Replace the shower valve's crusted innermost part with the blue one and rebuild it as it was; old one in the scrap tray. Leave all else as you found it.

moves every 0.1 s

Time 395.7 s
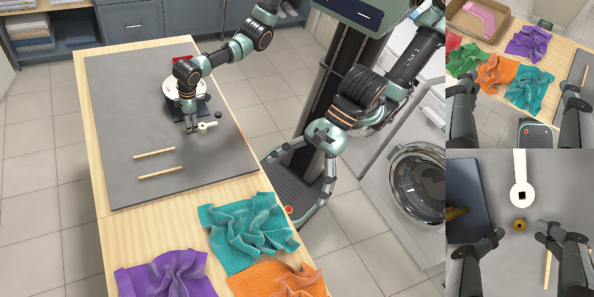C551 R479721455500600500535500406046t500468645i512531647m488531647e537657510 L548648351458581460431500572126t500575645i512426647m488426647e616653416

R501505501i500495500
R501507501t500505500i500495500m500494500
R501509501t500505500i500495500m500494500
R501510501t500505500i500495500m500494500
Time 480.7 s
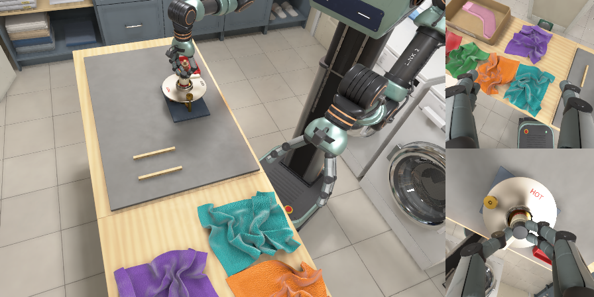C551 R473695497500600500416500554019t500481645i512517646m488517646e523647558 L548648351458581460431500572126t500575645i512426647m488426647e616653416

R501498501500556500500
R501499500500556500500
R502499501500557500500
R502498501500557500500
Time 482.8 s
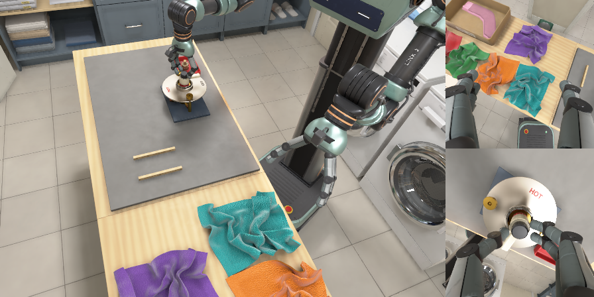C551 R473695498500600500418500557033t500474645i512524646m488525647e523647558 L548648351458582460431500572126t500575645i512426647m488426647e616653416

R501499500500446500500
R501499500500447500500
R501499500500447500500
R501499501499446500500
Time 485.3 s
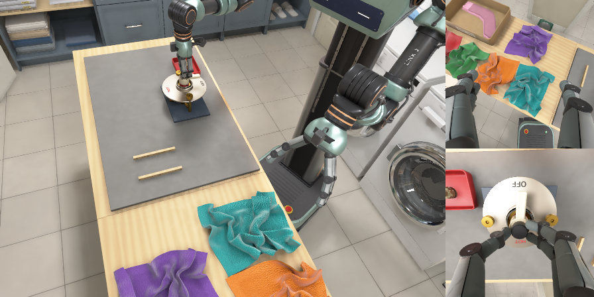C551 R473695498500600500534500406022t500478646i512517646m488518647e524647558 L548648351458582460431500572126t500575645i512426647m488426647e616653416

R502499500500547500500t500524490i500487495m500484494
R502499500500554500500t500524489i500484494m500482493
R502498500500555500500
R501498500500556500500
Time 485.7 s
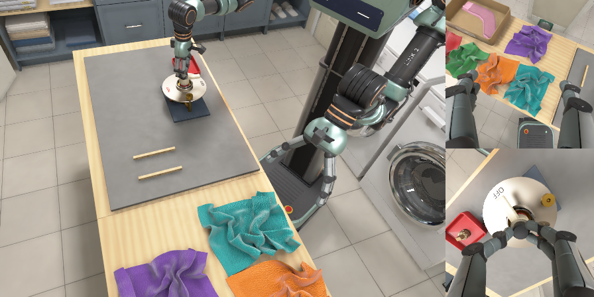C551 R473695498500600500464500407018t500482645i512517646m488517646e524648558 L548648351458581460431500572126t500575645i512426647m488426647e616653416

R501498500500556501500
R501498500500556501500m500482493
R501498500500556500500
R501498500500556500500
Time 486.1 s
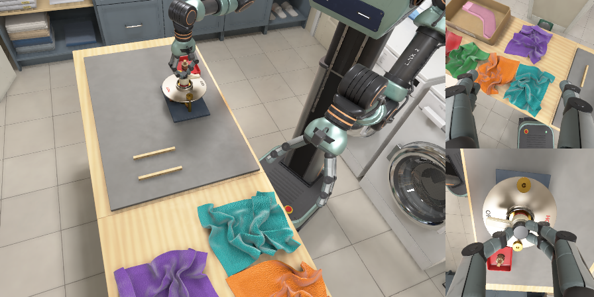C551 R473695498500600500413500452018t500482645i512517646m488517646e524648558 L548648351458582460431500572126t500575645i512426647m488426647e616653416

R501498500500553500500
R501498501500543500500
R501498501500530500500
R501499501500523500500
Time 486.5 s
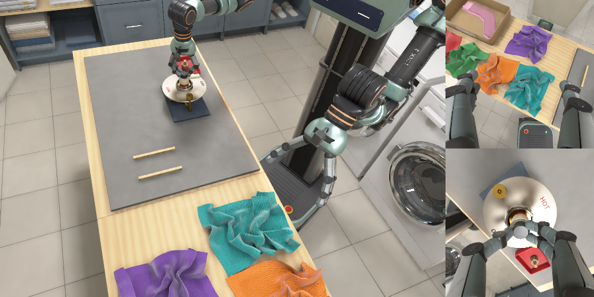C551 R473695498500600500402500521018t500482645i512517646m488517646e524648558 L548648351458582460431500572126t500575645i512426647m488426647e616653416

R502498500500522500500
R502498500500522500500
R501498500500522501500
R501498501500522501500
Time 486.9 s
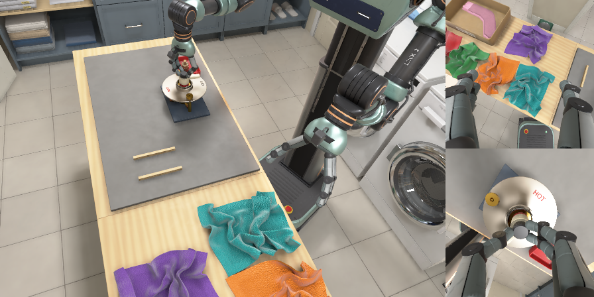C551 R473695497500600500411500546018t500482645i512517646m488517646e524648558 L548648351458581460431500572126t500575645i512426647m488426647e616653416

R502498501500522500500
R501498500500522500500
R501498500500522500500
R501498501500522500500
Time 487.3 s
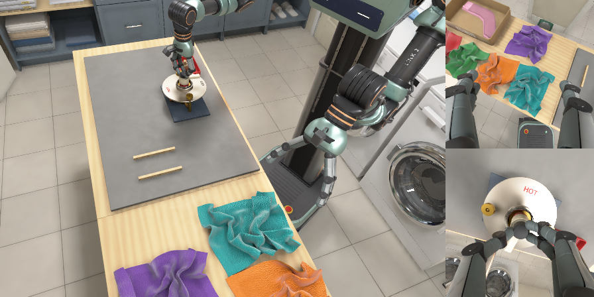C551 R473695497500600500434500575018t500482645i512517646m488517646e524648558 L548648351458582460431500572126t500575645i512426647m488426647e616653416

R502498501500522500500
R502498501500522500500
R502498501500522500500
R501498501500522500500
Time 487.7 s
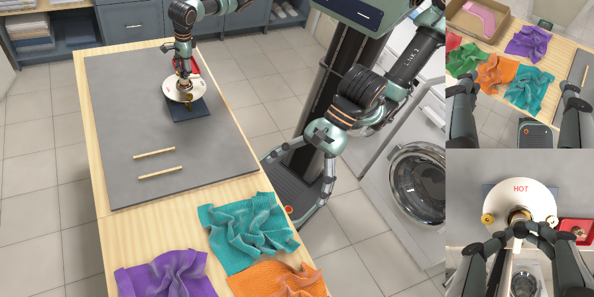C551 R473695497500600500460500592018t500482645i512517646m488517646e524648558 L548648351458582460431500572126t500575645i512426647m488426647e616653416

R502498501500521500500
R502498501500517500500
R502498501500511500500
R501498500500508500500
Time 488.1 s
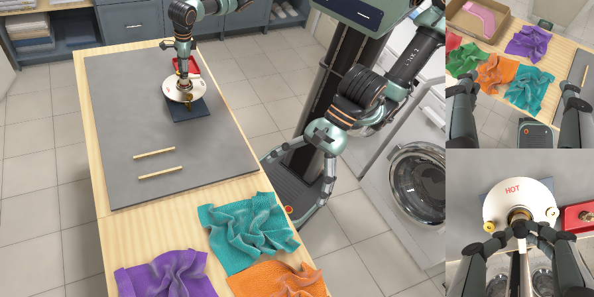C551 R473695498500600500483500598018t500482645i512517646m488517646e524647558 L548648351458582460431500572126t500575645i512426647m488426647e616653416

R501498500500507501500
R502498501500507501500
R502498501500508500500
R501499500500498500500
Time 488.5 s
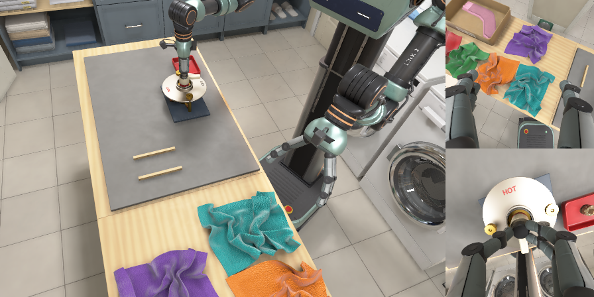C551 R473695498500600500491500600018t500482645i512517646m488517646e524648558 L548648351458582460431500572126t500575645i512426647m488426647e616653416

hold
hold
hold
hold
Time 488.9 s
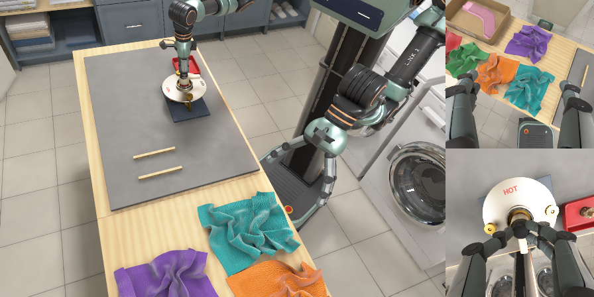C551 R473695497500600500488500599018t500482645i512517646m488517646e524648558 L548648351458581460431500572126t500575645i512426647m488426647e616653416

R501498500500490500500
R501498500500482500500
R501499501500485500500
hold
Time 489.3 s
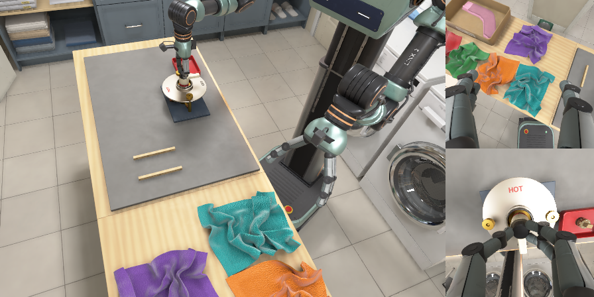C551 R473695497500600500471500596018t500482645i512517646m488517646e524648558 L548648351458582460431500572126t500575645i512426647m488426647e616653416

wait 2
Rt500511496i500491497m500491497
Rt500499500i500499500m500499500
Rt500499500i500501500m500501500
Rt500498500i500503500m500503500
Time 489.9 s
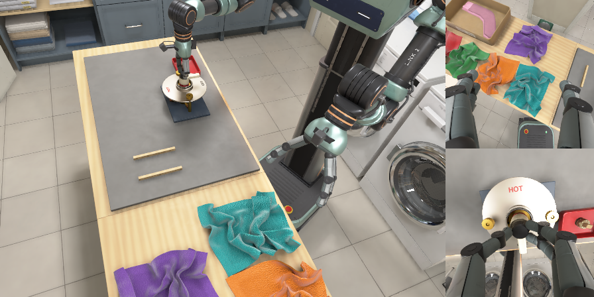C551 R473695498500600500471499596020t500480645i512517646m488517646e524648558 L548648351458581460431500572126t500575645i512426647m488426647e616653416

R501498500t500498500i500504500m500504500
Rt500493500i500509500m500509500
R501497500t500483500i500516500m500517500
R503496500t500477500i500523500m500523500
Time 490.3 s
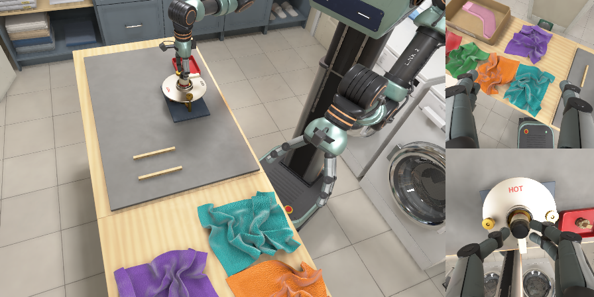C551 R473695498500600500471500596036t500473646i512526646m488526647e524648558 L548648351458582460431500572126t500575645i512426647m488426647e616653416

R508491501t500473500i500527500m500527500
R515485502
R523479503
R530475504
